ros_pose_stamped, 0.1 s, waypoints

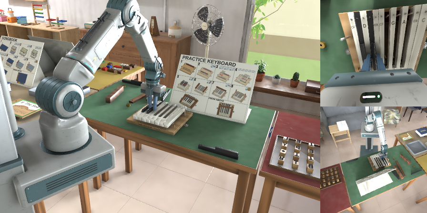R 571 183 839, -1 0 -100, 38 -92 0, 16. Base. Camera -200 -787 1431, 58 69 -43, 77 -64 2
pose: {position: {x: 0.5711, y: 0.1831, z: 0.8395}, orientation: {x: 0.981, y: 0.195, z: -0.003, w: 0.001}}
gripper: {position: 0.0158}
base: {forward: 0.0000, left: 0.0000, turn_left: 0.000}

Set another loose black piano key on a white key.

pose: {position: {x: 0.5711, y: 0.1771, z: 0.8525}, orientation: {x: 0.980, y: 0.197, z: -0.003, w: 0.002}}
base: {forward: -0.0005, left: 0.0000, turn_left: 0.000}
